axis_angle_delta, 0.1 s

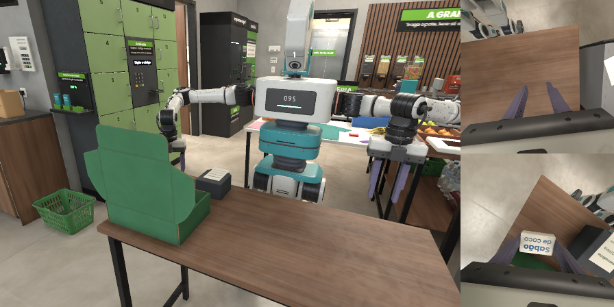R 408 -421 69, 1 0 -100, -44 90 0, 85. L 427 352 192, 0 0 -100, -2 100 0, 50. Base. Camera 1186 205 558, -85 -38 -36, -42 91 2

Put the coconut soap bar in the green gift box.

right position: 1.1 0.6 2.9; rotation: -0.03 -0.08 -1.00 3.4; gripper: 8.1
left position: 0.0 0.0 0.0
base: 0.0 0.0 0.0
